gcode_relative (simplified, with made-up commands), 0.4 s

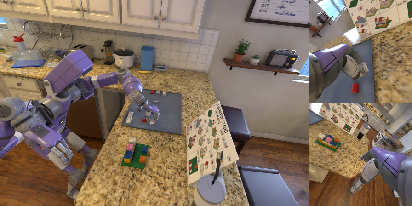R 382 -334 245, 0 0 -100, 100 0 0, 96, tips 15 -12 123, 21 106 124, 4 106 125, -13 107 122. L 631 149 81, 0 0 -100, -84 -54 0, 25, tips 15 -27 124, 23 -67 125, 6 -67 125, -10 -42 57. Base. Camera 811 -610 782, -18 79 -58, 96 27 8

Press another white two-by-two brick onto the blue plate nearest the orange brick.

T2 G91 G1 X-14.7 Y-88.1 Z24.0 A-0.2 B-0.6 C-7.5 S10.3
T2 M100 (ring) 0.0 -1.6 -1.4
